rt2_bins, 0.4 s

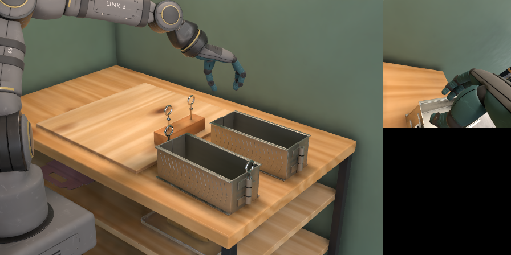R 576 -90 149, 19 -3 -98, 64 -75 15, 35, tips 13 15 105, 18 63 105, 3 63 105. Base. Camera -358 -805 600, 68 59 -43, 66 -75 0

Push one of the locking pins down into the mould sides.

0 126 161 129 130 125 69 143 128 128 128 128 128 128 128 128 128 128 128 128
